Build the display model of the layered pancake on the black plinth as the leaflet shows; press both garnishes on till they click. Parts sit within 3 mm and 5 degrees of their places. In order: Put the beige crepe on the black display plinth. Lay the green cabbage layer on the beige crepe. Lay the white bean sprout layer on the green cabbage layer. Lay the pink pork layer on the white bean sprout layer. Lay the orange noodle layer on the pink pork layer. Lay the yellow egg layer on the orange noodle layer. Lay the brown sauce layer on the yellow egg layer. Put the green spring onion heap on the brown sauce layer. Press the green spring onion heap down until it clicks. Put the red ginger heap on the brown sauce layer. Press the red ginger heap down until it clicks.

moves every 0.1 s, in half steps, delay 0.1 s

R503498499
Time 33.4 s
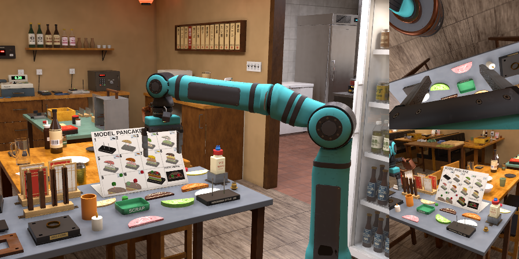C511 R470594603500600500409500458110

E510499
E534495
E568491
E599487
E618484
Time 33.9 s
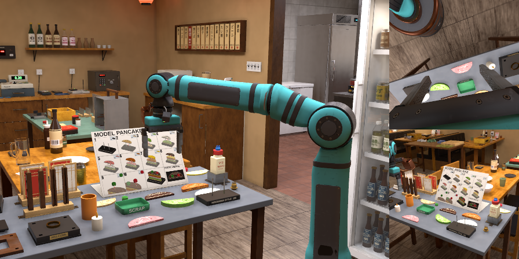C511 R470594603500600500409500458110

E620484
E605486
E573490
hold
hold
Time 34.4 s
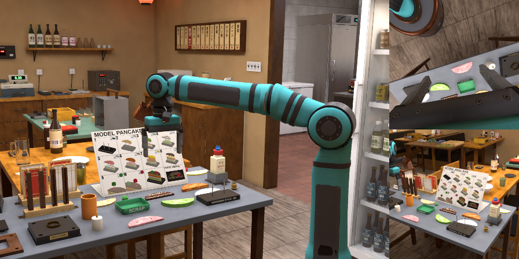C511 R470594603500600500409500458110

hold
hold
hold
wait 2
B505500500
B517500500
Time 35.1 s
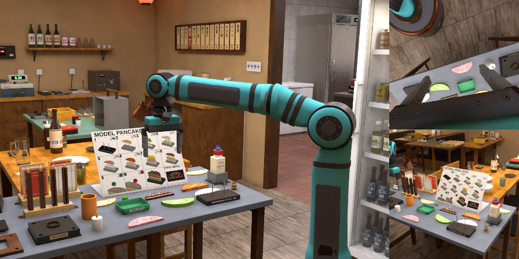C511 R470594603500600500409500458110

B533500500
B546500500
B554500500
B555500500
B549500499
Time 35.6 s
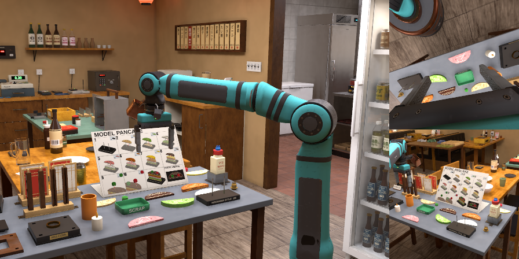C511 R460594622500600500409500458110

B537500499
B521500500
hold
hold
hold
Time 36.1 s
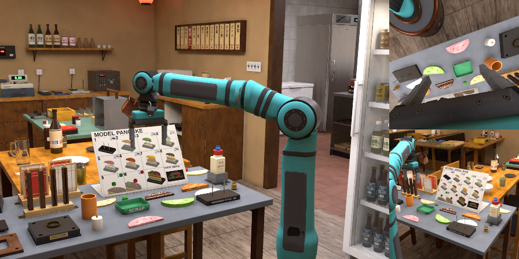C511 R455594634500600500409500458110

hold
hold
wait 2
E499501
E492515
E477543
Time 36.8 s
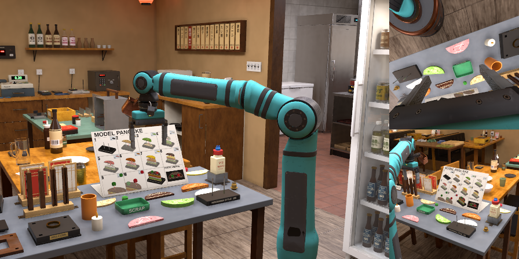C511 R455594634500600500409500458110

E458577
E441608
E430628
E428634
E434623
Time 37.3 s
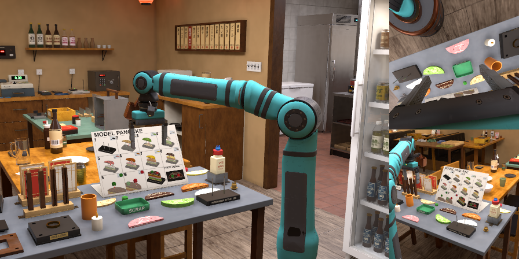C511 R455594634500600500409500458110

E447598
E467562
hold
hold
hold
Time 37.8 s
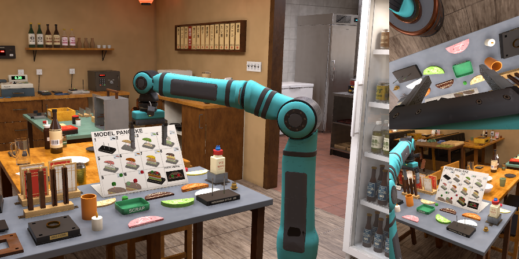C511 R455594634500600500409500458110

hold
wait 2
R498476504502494501466
R490456511505486503500
R472454531508474506500
R452468552513462509500
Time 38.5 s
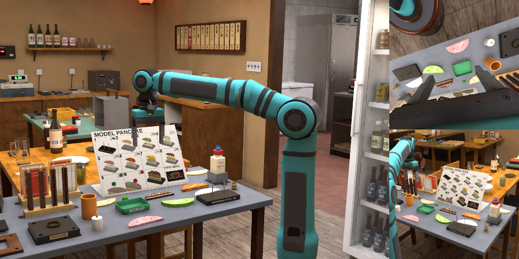C511 R454592635500600501410500455080

R434498571517452511500
R421522583519444514500
R416538587519440518500
R414546587517436520500
R411550587516436521500
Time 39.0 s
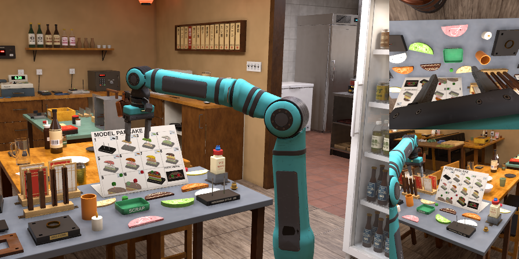C511 R442591648491599509429500430076

R411552586515436524500
R411552585513436525500
R412554583511436526500
R419564577508436527500
R425576568506436528500
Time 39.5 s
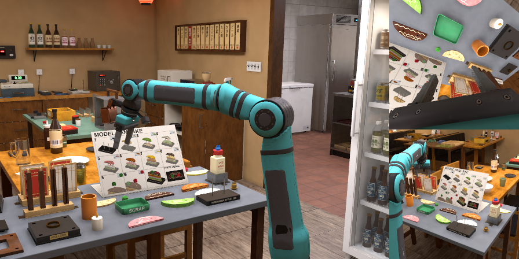C511 R424602665471595510466499406076

R440592553503436528500
R452606539503436528500
R466616525500438528500
R476620516498438528500
R483622506493436527500
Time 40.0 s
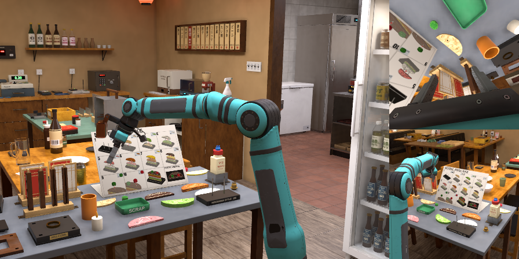C511 R411621675454588495510500400076

R489622502491438527500
R493616496491444525500
R498606495492452521500
R500586496494466513500
R502566496496478507500
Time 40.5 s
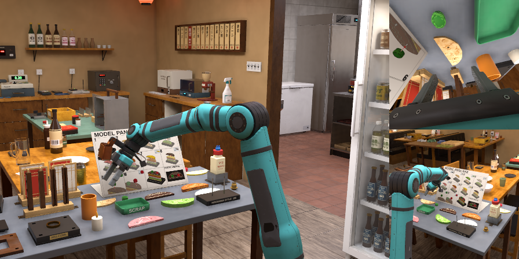C511 R408645676446579470548500412076

R503540499
hold
hold
hold
R501498498
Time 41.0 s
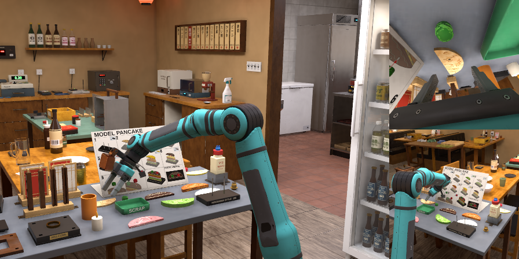C511 R408654676447577464556500417076

hold
hold
hold
R504494498
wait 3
R503496499
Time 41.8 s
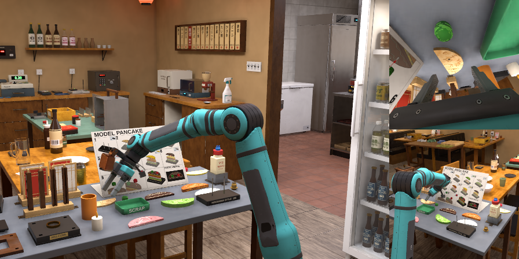C511 R408654676447577464556500417076

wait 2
R491512492499500502500
R481528485
R471542478
R470544477
R475538480
R480528484
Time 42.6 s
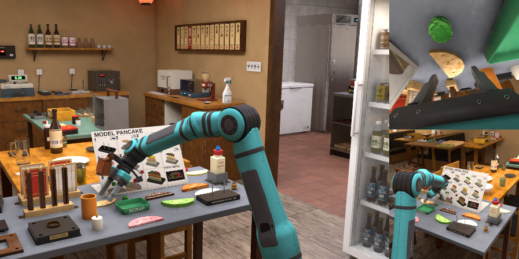C511 R404659673447576464556500417076

R488516489
hold
hold
hold
hold
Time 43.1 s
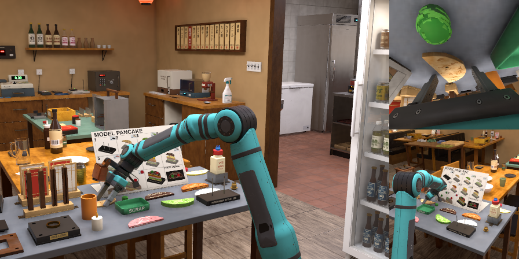C511 R401663671446576464556500417076

R503498499500500500460
R503498499500500500460
R503498499500500500460
R503496499500500500460
R503496499500500500490
R503496499500500500490
R503484499500500500490
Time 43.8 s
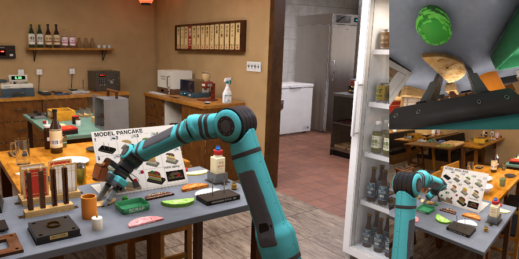C511 R401663671447576463556500417055

R503458499500504500500
R503430502500516500500
R508404506500536500500
R516394508500554500500
R528394512502566501500
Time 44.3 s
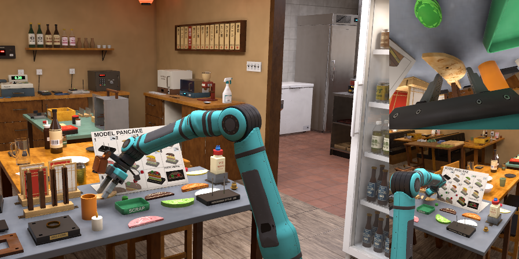C511 R402653672443577469547499412055

R542404514502570501500
R556416516501572503500
R570430518501574502500
R582444519502574500500
R593458519502574500500
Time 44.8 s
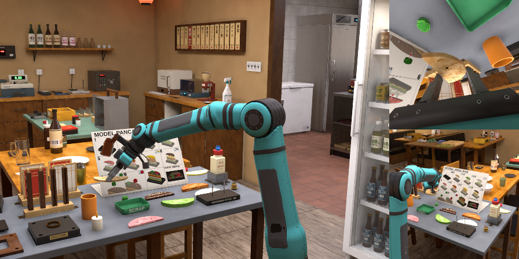C511 R411637675435576499500499400055

R599470519500574500500
R604480519500574500500
R606484519502572500500
R607488518502572499500
R608490517502574499500
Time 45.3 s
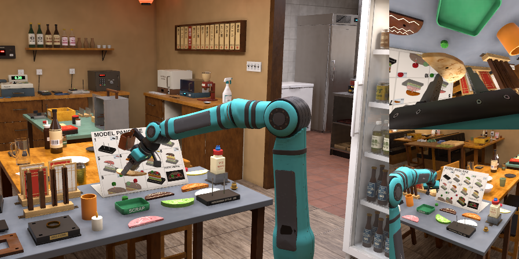C511 R430632679443576530452499412055

R609492518502574499500
R610492517502574499500
R611490517501574499500
R613492517501574499500
R613492515501574498500
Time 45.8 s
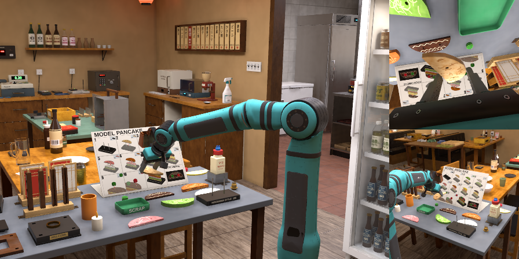C511 R451630682464577553416499446055

R615494513501574498500
R615492513502576496500
R616492512501576496500
R615492510501576496500
R614492508500574498500
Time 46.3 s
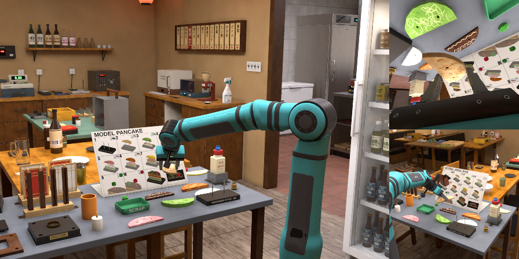C511 R473629685495577564400499493055

R614492506500574498500
R615492505500574498500
R614492504499576496500
R615494503499576496500
R612496501499574496500
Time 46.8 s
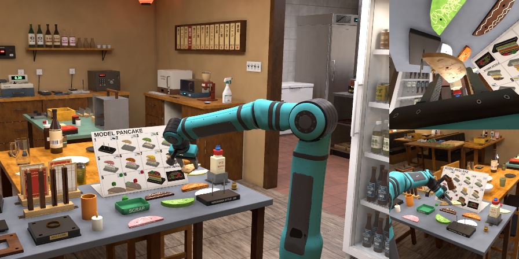C511 R495628686526577559409499542055

R613500500498574496500
R610508500501572497500
R607518498500568497500
R592528499500556497500
R567538499497538497500
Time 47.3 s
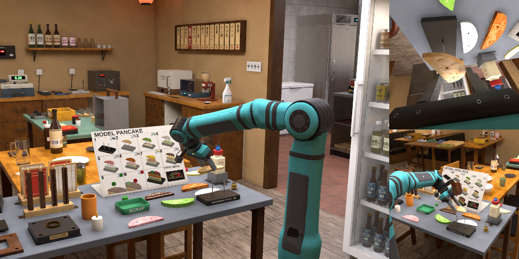C511 R516630687550577540439499579055

R540536496497524498500
hold
R508510498
hold
hold
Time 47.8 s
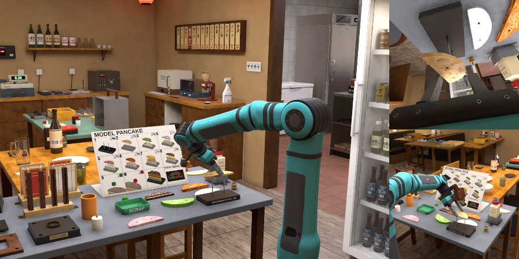C511 R523635687556576531451501587055

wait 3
R506500506503500499500
R510504510
R513506514
R511506513502500501500
R508504509
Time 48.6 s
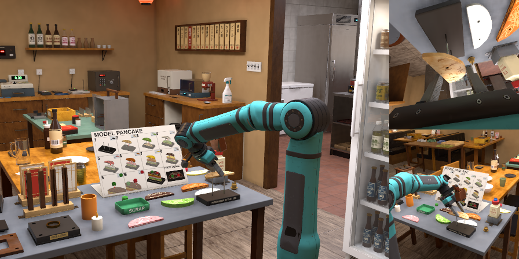C511 R524636688557576532451500587055

R505506503
R503506499
R501510498
R501516498
R500524500
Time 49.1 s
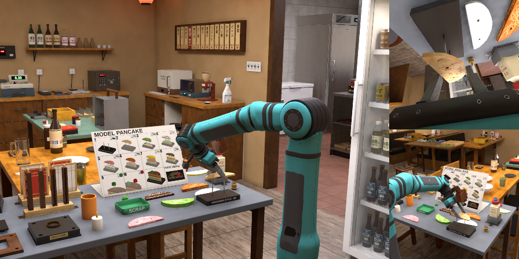C511 R525638689556576532451499587055

R501538498
R501550498
R503560499
R503564499
R501562498
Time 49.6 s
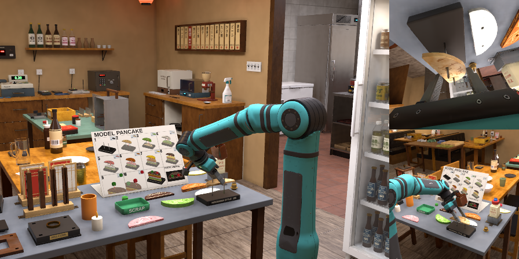C511 R525646689556576532451500587055

R501556498
R501546498
R501534498
R501520498
hold
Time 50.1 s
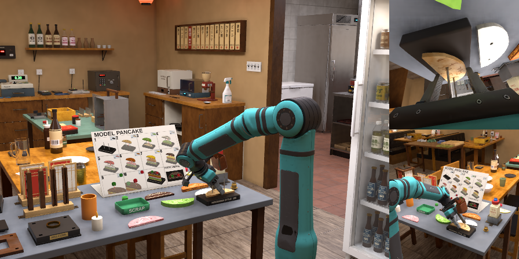C511 R525657689556576532451500587055

hold
hold
R501500498502500501521
hold
hold
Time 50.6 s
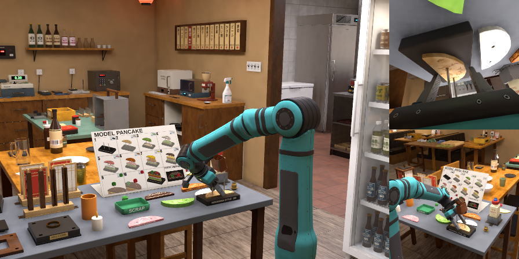C511 R525658689556576532451499587074

R503500499500500500500
R499488497
R492466493
R480440486499504502500
R463420479499508502500
R437424469498512503500
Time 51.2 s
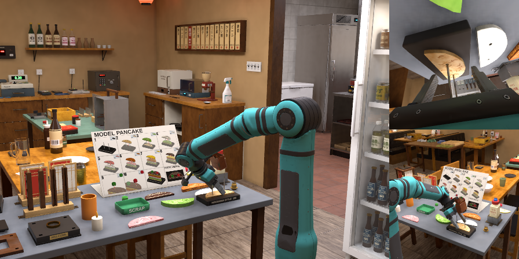C511 R524654689556576532451499587076

R406444460498514504500
R379470447498516504500
R360490441498518504500
R353504437498520504500
R355510438498520505500
